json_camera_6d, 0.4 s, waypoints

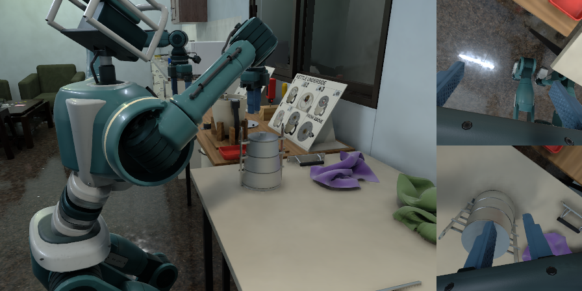R 117 -121 1066, 2 95 32, 51 -28 81, 35. L -140 -188 1251, 1 95 32, 52 27 -81, 110. Base. Camera 455, -1 -95 -32
{"right": {"position": [0.117, -0.121, 1.066], "rotation": [-0.859, -0.150, 0.489, 0.511, -0.283, 0.812], "gripper": 0.035}, "left": {"position": [-0.140, -0.188, 1.251], "rotation": [0.854, -0.179, 0.489, 0.520, 0.267, -0.811], "gripper": 0.110}, "base": [0.000, 0.000, 0.000]}

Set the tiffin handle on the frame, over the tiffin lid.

{"right": {"position": [0.117, -0.121, 1.067], "rotation": [-0.860, -0.149, 0.489, 0.511, -0.283, 0.812], "gripper": 0.035}, "left": {"position": [-0.140, -0.188, 1.252], "rotation": [0.854, -0.179, 0.489, 0.520, 0.267, -0.811], "gripper": 0.110}, "base": [0.002, 0.008, -0.002]}
